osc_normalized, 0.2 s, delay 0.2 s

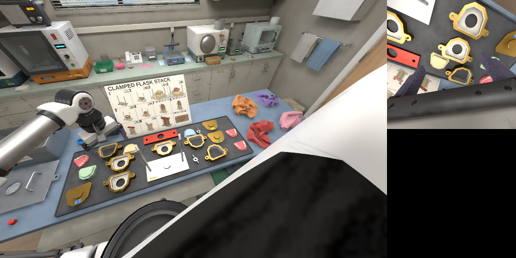R 670 66 167, -1 0 -100, -37 93 0, 110. Base. Camera 235 -44 613, 55 -37 -75, -56 -83 0

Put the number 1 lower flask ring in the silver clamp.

[0.025, 0.029, -0.211, 0.000, 0.005, 0.142, -1.00, 0.000, 0.000, 0.000]
